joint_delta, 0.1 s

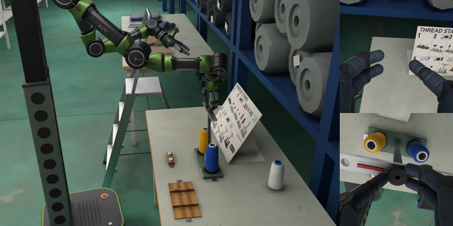R joints 23 41 50 36 -110 66, 643 -391 1055, 0 0 -100, 15 -99 0, 22, tips 0 -20 145, 12 20 146, -12 19 146. L joints 0 12 98 54 -73 57, 697 113 1163, 80 -18 -57, -22 -98 0, 36, tips 0 27 146, 12 -26 146, -12 -26 147. Torso joints 830. Base. Camera 44 -1885 1802, 24 87 -44, 96 -27 -2

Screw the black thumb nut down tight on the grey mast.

R510429624545629755483t500517492i500487495m500487495 L500499501500500500501t500500500i500500500m500500500 B500500500
